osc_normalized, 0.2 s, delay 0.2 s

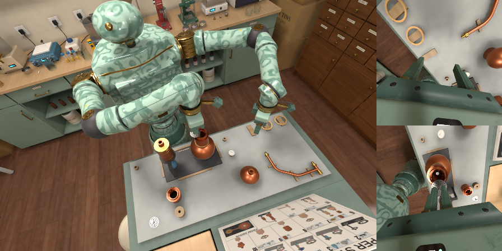R 461 58 275, 0 -1 -100, 98 -20 0, 11. L 515 347 138, 1 -1 -100, 56 -83 1, 73. Base. Camera 779 -60 804, -54 16 -83, 47 88 -13

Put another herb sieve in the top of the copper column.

[0.000, 0.000, 0.000, 0.000, 0.000, 0.000, 0.87, -0.053, 0.205, -0.157, 0.009, 0.000, -0.003, -0.34, 0.000, 0.000, 0.000]
